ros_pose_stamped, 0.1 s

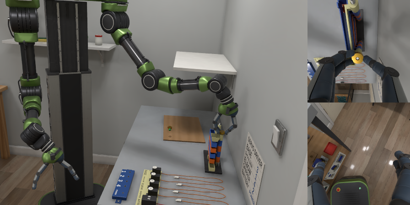R 488 -168 810, 50 0 -87, 0 -100 0, 126, tips 0 -88 137, 12 87 139, -12 87 139. L 627 587 1003, -5 -6 -100, 68 73 -8, 20, tips 0 18 144, 12 -18 146, -12 -20 146. Base. Camera 1577 -265 1556, -84 42 -33, 43 90 5
right_pose: {position: {x: 0.4881, y: -0.1681, z: 0.8100}, orientation: {x: 0.966, y: 0.001, z: 0.258, w: 0.002}}
right_gripper: {position: 0.1261}
right_thumb: {thumb_x: 0.0000, thumb_y: -0.0881, thumb_z: 0.1375}
right_index: {index_x: 0.0115, index_y: 0.0866, index_z: 0.1387}
right_middle: {middle_x: -0.0115, middle_y: 0.0871, middle_z: 0.1386}
left_pose: {position: {x: 0.6267, y: 0.5873, z: 1.0034}, orientation: {x: -0.364, y: -0.930, z: 0.037, w: 0.013}}
left_gripper: {position: 0.0202}
left_thumb: {thumb_x: 0.0000, thumb_y: 0.0184, thumb_z: 0.1441}
left_index: {index_x: 0.0115, index_y: -0.0179, index_z: 0.1459}
left_middle: {middle_x: -0.0115, middle_y: -0.0199, middle_z: 0.1464}
base: {forward: 0.0000, left: 0.0000, turn_left: 0.000}

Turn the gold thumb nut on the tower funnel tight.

right_pose: {position: {x: 0.4884, y: -0.1682, z: 0.8097}, orientation: {x: 0.966, y: 0.001, z: 0.258, w: 0.002}}
right_thumb: {thumb_x: 0.0000, thumb_y: -0.0885, thumb_z: 0.1372}
right_index: {index_x: 0.0115, index_y: 0.0867, index_z: 0.1390}
right_middle: {middle_x: -0.0115, middle_y: 0.0876, middle_z: 0.1379}
left_pose: {position: {x: 0.6258, y: 0.5869, z: 1.0041}, orientation: {x: -0.219, y: -0.975, z: 0.039, w: 0.007}}
left_gripper: {position: 0.0244}
left_thumb: {thumb_x: 0.0000, thumb_y: 0.0201, thumb_z: 0.1439}
left_index: {index_x: 0.0115, index_y: -0.0196, index_z: 0.1458}
left_middle: {middle_x: -0.0115, middle_y: -0.0210, middle_z: 0.1463}
